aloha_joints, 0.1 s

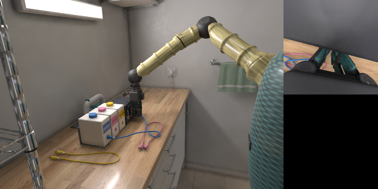R joints 132 38 25 97 -57 -56 25, 773 -358 57, 0 0 -100, 7 -100 0, 14. Torso joints 652. Base. Camera 276 607 502, 41 -87 -29, -91 -42 -5
[2.295, 0.671, 0.442, 1.694, -0.988, -0.980, 0.444, 0.13, 0.652, 0.000, 0.000, 0.000]

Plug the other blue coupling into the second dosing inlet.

[2.287, 0.666, 0.448, 1.679, -0.991, -0.970, 0.439, 0.00, 0.652, 0.000, 0.000, 0.000]
